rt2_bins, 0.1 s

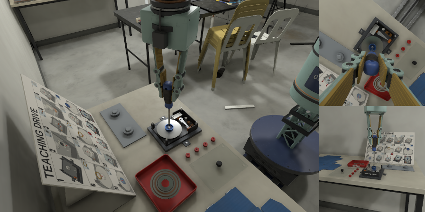R 907 -181 990, 0 0 -100, -48 88 0, 30. Base. Camera 1180 197 1360, -39 -62 -68, -84 55 -3

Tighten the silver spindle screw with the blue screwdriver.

0 128 128 128 128 127 159 224 128 128 128
